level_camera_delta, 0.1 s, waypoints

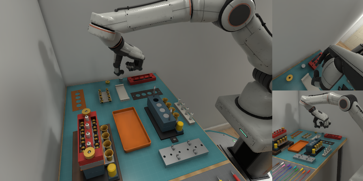R -44 380 666, -9 99 11, 75 -1 66, 15, tips 25 41 155, 24 93 156, 9 62 105, -14 58 94, -30 55 85. Base. Camera 462, 1 59 81, 100 -1 0

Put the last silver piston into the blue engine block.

R468550552503507502501t500500500i500500500m500500500l501499499 B500500500
